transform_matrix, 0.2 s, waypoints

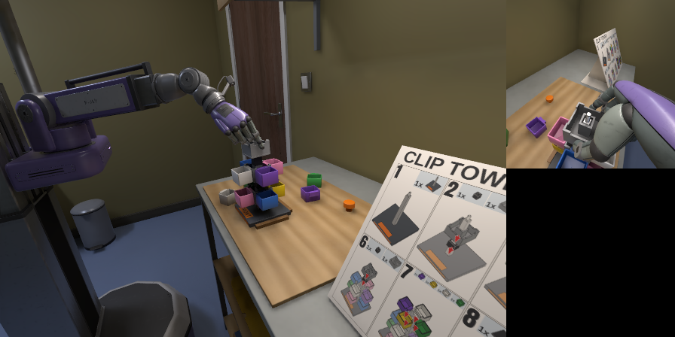R 583 -401 229, 47 6 -88, 10 -100 -1, 32, tips 15 11 122, 15 82 123, 7 32 70, -8 29 65, -17 31 57. Base. Camera 342 -1020 395, 33 88 -34, 92 -38 -10
matrix: 0.875 0.099 0.474 0.583 0.081 -0.995 0.058 -0.401 0.477 -0.013 -0.879 0.229; gripper: 0.032; thumb: 0.015 0.011 0.122; index: 0.015 0.082 0.123; middle: 0.007 0.032 0.070; ring: -0.008 0.029 0.065; little: -0.017 0.031 0.057
base: 0.000 0.000 0.000

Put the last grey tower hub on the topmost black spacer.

matrix: 0.875 0.099 0.474 0.584 0.081 -0.995 0.058 -0.401 0.477 -0.013 -0.879 0.237; gripper: 0.037; thumb: 0.015 0.006 0.122; index: 0.015 0.086 0.123; middle: 0.007 0.032 0.071; ring: -0.008 0.029 0.066; little: -0.017 0.031 0.058
